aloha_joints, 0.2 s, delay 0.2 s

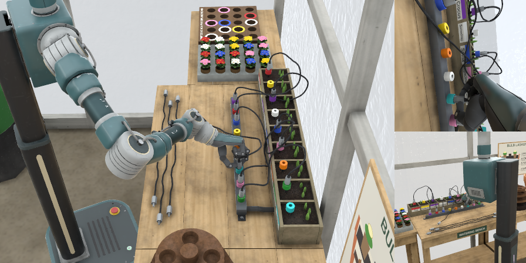R joints 23 67 -57 108 -4 -65 49, 491 -401 57, 12 -63 -76, 99 9 9, 3, tips 16 35 106, 18 60 109, 6 45 63, -11 44 55, -22 42 50. Torso joints 763. Base. Camera -40 -1353 1192, 28 69 -67, 92 -40 -3
[0.402, 1.174, -0.996, 1.892, -0.064, -1.131, 0.857, 0.03, 0.016, 0.035, 0.106, 0.018, 0.060, 0.109, 0.006, 0.045, 0.063, -0.011, 0.044, 0.055, -0.022, 0.042, 0.050, 0.763, 0.000, 0.000, 0.000]

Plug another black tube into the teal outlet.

[0.386, 1.168, -1.005, 1.877, -0.078, -1.107, 0.876, 0.00, 0.020, 0.051, 0.097, 0.021, 0.043, 0.099, 0.007, 0.045, 0.063, -0.010, 0.043, 0.056, -0.022, 0.042, 0.050, 0.762, 0.000, 0.000, 0.000]
